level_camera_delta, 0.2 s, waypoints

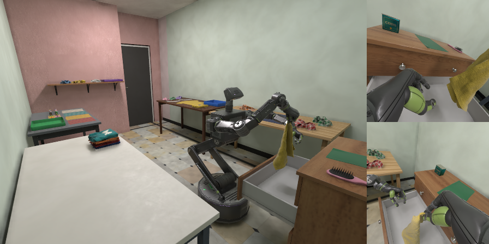R 729 345 1191, 12 92 37, 97 -2 -25, 0, tips 15 43 125, 16 56 127, 7 45 62, -11 43 56, -22 42 51. L 871 556 1328, -63 56 -54, -63 4 78, 16, tips 15 -25 125, 15 -69 126, 6 -43 74, -10 -40 67, -22 -39 60. Base. Camera 1370, -1 27 96, 100 2 0

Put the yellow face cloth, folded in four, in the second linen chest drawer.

R501500500499481500500t506542476i509456474m500500500r500500500l501499501 L494502496499501502501t500501500i500499500m500500500r500500500l500500500 B500500500
